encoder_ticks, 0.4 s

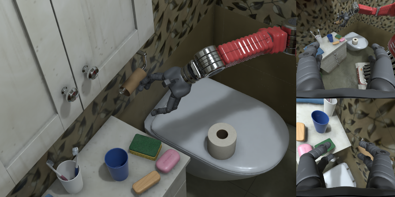R joints -4 68 18 121 46 -63 88, 544 -504 405, 74 -12 -66, 27 -85 46, 70, tips 18 -44 147, 18 42 147, -18 42 147, -18 -42 147. L joints 61 36 -18 115 -73 85 -117, 471 88 605, 0 -90 -43, -100 2 -5, 126, tips 18 74 147, 18 -74 147, -18 -74 147, -18 74 147. Torso joints 288. Camera 638 432 1614, -6 -61 -79, -98 18 -7
2008,2819,2257,3428,2577,1332,3045,70,18,-44,147,18,42,147,-18,42,147,-18,-42,147,2744,2454,1844,3352,1221,3017,718,126,18,74,147,18,-74,147,-18,-74,147,-18,74,147,288

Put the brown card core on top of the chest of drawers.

2203,2938,2006,3345,2576,1286,2996,70,18,-43,146,18,43,147,-18,43,147,-18,-43,147,2745,2453,1844,3352,1221,3018,719,126,18,74,147,18,-74,147,-18,-74,147,-18,74,147,288
